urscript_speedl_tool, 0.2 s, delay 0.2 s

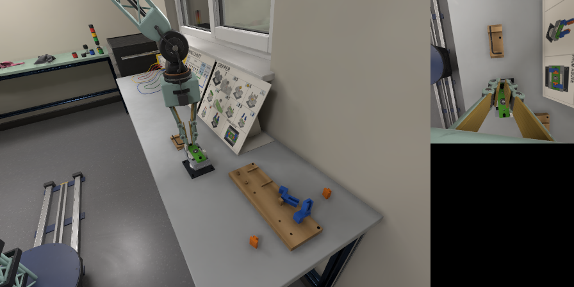R -138 460 683, 0 100 0, 97 0 25, 13. Base. Camera 557, -5 58 81, 100 8 0

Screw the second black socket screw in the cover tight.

speedl(in_tool([-0.002, 0.014, 0.001, 0.03, 0.02, 1.36]), a=5)
rq_move(255)
set_base([0.000, 0.000, 0.00])
